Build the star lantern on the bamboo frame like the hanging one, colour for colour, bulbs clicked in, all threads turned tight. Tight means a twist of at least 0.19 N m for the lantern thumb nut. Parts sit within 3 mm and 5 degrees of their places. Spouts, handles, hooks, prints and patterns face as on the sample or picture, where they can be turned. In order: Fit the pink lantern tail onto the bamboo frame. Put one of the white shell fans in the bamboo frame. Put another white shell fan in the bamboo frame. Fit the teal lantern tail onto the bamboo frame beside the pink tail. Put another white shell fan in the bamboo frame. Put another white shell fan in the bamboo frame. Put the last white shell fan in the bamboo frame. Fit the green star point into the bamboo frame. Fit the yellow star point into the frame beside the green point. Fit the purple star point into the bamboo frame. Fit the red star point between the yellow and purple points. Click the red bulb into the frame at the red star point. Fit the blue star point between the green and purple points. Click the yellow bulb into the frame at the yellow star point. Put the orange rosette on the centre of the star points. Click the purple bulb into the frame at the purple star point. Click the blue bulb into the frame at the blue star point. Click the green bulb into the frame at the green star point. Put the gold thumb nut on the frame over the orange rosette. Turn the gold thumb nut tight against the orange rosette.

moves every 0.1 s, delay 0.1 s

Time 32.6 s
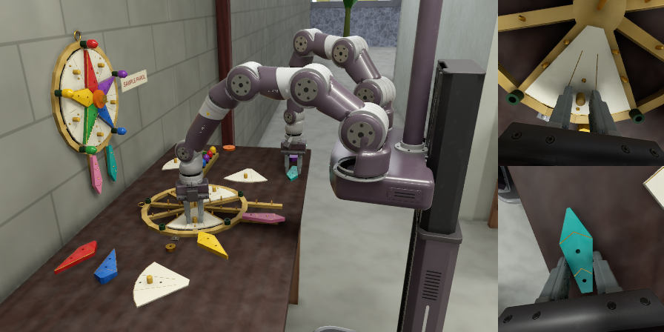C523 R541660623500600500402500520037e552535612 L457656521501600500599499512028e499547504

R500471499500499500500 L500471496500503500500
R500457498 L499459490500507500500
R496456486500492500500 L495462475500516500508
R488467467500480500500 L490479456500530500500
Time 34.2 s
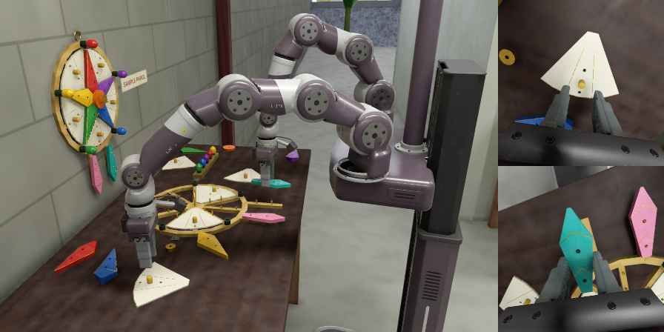C523 R512642556501600501473501404037e542521560 L437646454501600501499501400036e494548464

R499518495499495501500
R501508499
L502499500
hold
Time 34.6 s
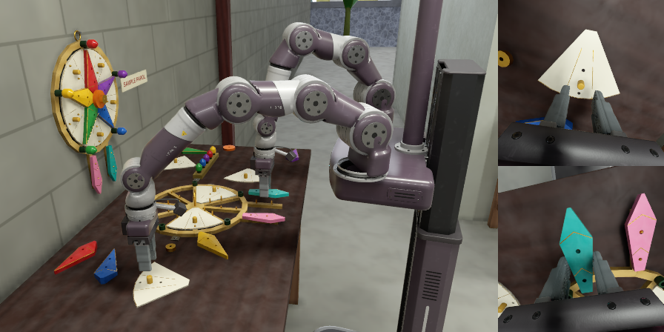C523 R510648553500600500481500402037e538527556 L437647454500600500498500400036e493549464

hold
hold
hold
R502500502 L502498503
hold
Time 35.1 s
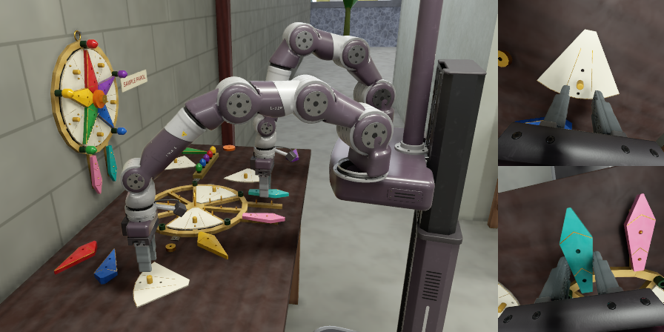C523 R510648553500600500481500402037e538527556 L437647453500600500498500400036e493549464

hold
R501499501
hold
R501500501 L501500500
R501505500 L500507500
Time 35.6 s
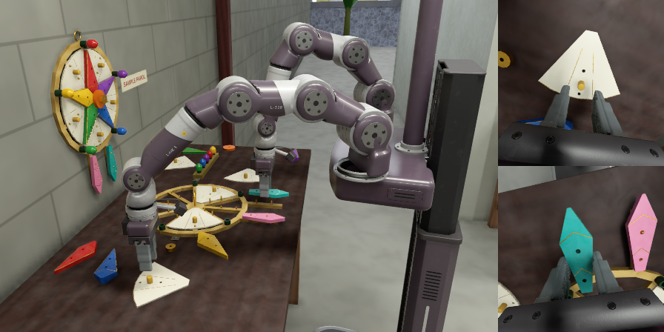C523 R510648553500600500481500402037e538527557 L437647454500600500498500400036e493549464

R500511499 L500514500501499500500
R500513499 L500519500
R501513500 L500520500
R502512501 L501518500
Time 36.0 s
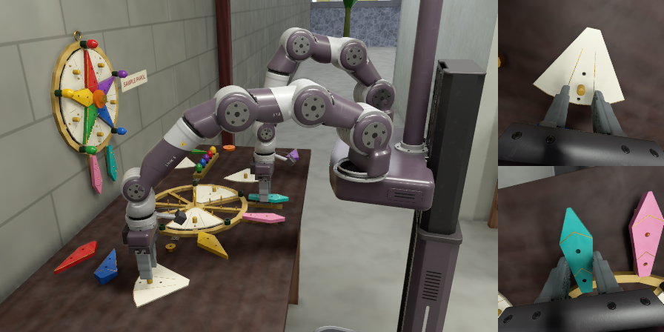C523 R510652553500600500481500402037e536530556 L437653454500600501499501400036e492554463

R501510501 L502514501
R501506501 L502508501
hold
hold
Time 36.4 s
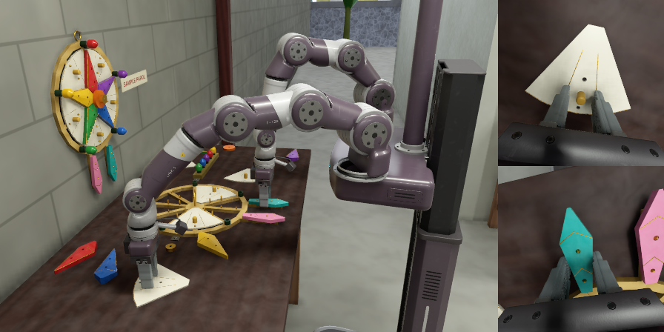C523 R510657553500600500481500402037e534534556 L437660454500600501499501400036e491559463

L501499501500500500474
hold
hold
hold
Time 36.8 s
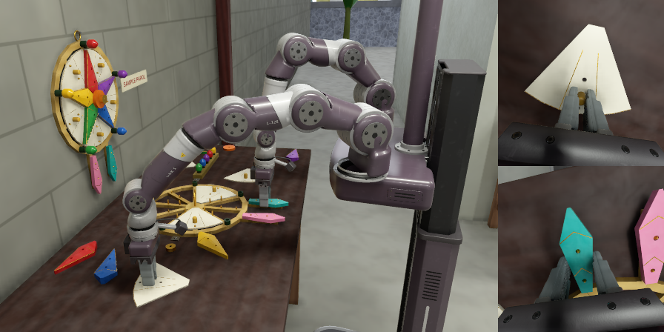C523 R510657553500600500481500402037e534534556 L437660454500600501499501400013e491560463

hold
L502498500500500500496
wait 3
R502500500500500500513
hold
hold
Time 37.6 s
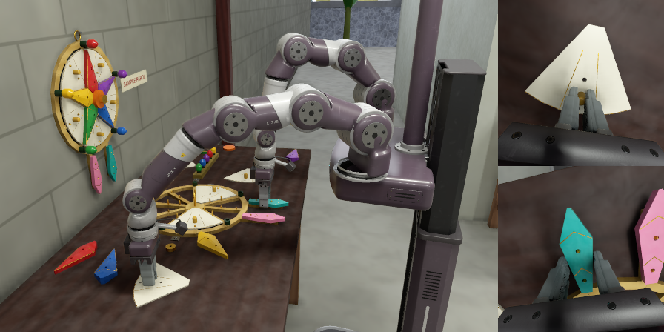C523 R510657553500600500481500402040e534534556 L437660454500600501499501400013e491560463

hold
R501494501 L501493501
R501485501 L501484501
R500473502500501500500 L501471501
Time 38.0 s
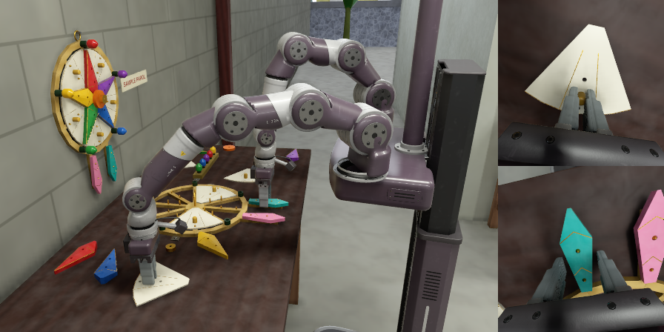C523 R510655553500600500481500402050e534533556 L437658454500600501499501400013e491559463

R499461503500503500500 L501457500
R497462515500511500500 L502456500
R491474534500525500500 L502465501
R485487548500535500486 L501479501
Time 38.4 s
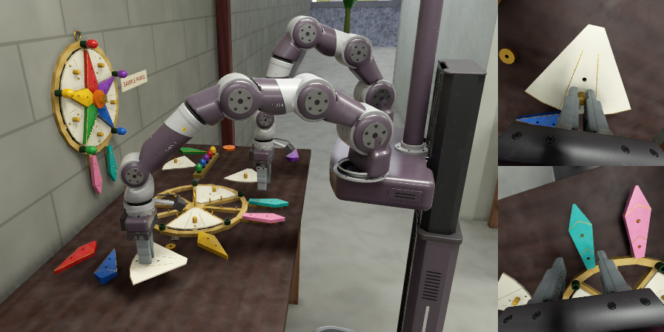C523 R509641557500600500469500405050e540523559 L437642454500600501499501400013e494547464

R483496555500539500500 L500491501
R484501556501540500500
R484501555501541500500
R484500556501541500500 L502498500
